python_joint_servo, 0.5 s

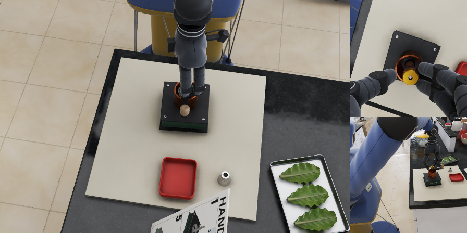R joints 138 14 -109 108 -69 42 165, 617 73 156, 0 -1 -100, 94 33 -1, 33, tips 0 -31 177, 15 24 178, -15 24 178. Torso joints 483. Camera 1299 131 1122, -51 -6 -86, -15 99 2
arm.servo_j([2.412, 0.236, -1.903, 1.885, -1.206, 0.738, 2.879])
arm.gripper.move(0.033)
arm.move_thumb(0.000, -0.031, 0.177)
arm.move_index(0.015, 0.024, 0.178)
arm.move_middle(-0.015, 0.024, 0.178)
torso.move(0.483)

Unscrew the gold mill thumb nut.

arm.servo_j([2.412, 0.236, -1.902, 1.886, -1.206, 0.738, 2.880])
arm.gripper.move(0.016)
arm.move_thumb(0.000, -0.021, 0.177)
arm.move_index(0.015, 0.013, 0.178)
arm.move_middle(-0.015, 0.019, 0.178)
